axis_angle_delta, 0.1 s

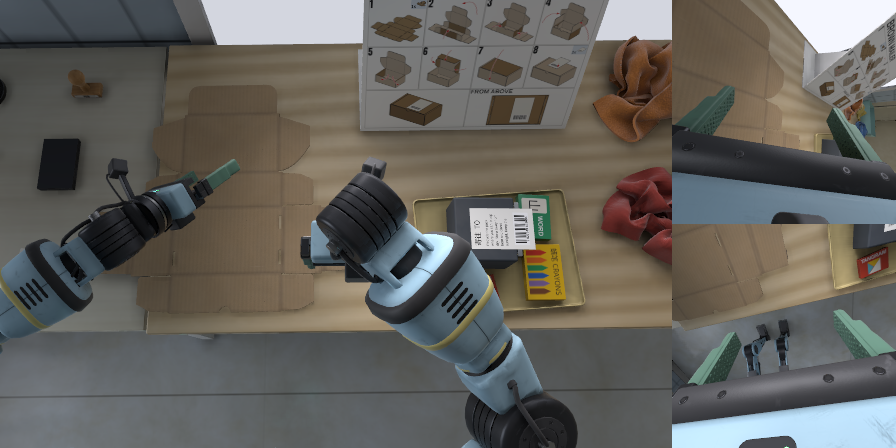R 565 -238 287, 0 0 -100, 0 -100 0, 110. L 745 4 152, 68 -53 -51, -9 -74 66, 110. Base. Camera 412 -213 1023, 27 0 -96, -1 -100 0

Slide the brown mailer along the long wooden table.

right position: 0.0 0.0 0.1
left position: -1.3 0.6 -2.8; rotation: -0.24 0.86 0.44 15.0
base: 0.0 0.0 0.0
